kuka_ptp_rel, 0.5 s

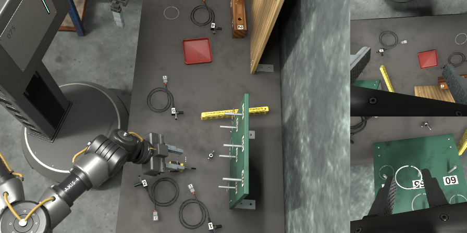R joints 91 39 -104 115 -43 -42 126, 616 -159 183, 70 27 -66, -40 92 -5, 39. L joints 136 26 -93 130 -74 42 -161, 356 151 399, 0 0 -100, 0 100 0, 110. Torso joints 754. Base. Camera 705 -430 1295, -12 33 -94, 94 34 0

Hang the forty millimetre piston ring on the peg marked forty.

R: PTP_REL {A1 -6.30, A2 4.73, A3 -0.32, A4 -5.74, A5 36.22, A6 -3.85, A7 -28.91}
R: GRIP(37.2)
L: PTP_REL {A1 0.01, A2 0.08, A3 -0.01, A4 0.00, A5 -0.03, A6 0.02, A7 -0.08}
